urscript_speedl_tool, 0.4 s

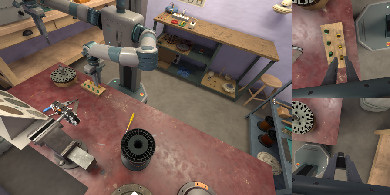R -669 518 972, 0 100 0, -89 -1 46, 25. L -251 683 689, 0 100 0, 48 0 87, 21. Base. Camera 747, 10 75 65, 99 -13 0

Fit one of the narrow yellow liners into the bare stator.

speedl(in_tool([0.000, 0.000, 0.000, 0.00, 0.00, 0.00]), a=5) # right
rq_move(224) # right
speedl(in_tool([-0.002, 0.001, 0.038, 0.00, 0.00, 0.00]), a=5) # left
rq_move(213) # left
set_base([0.000, 0.000, 0.000])
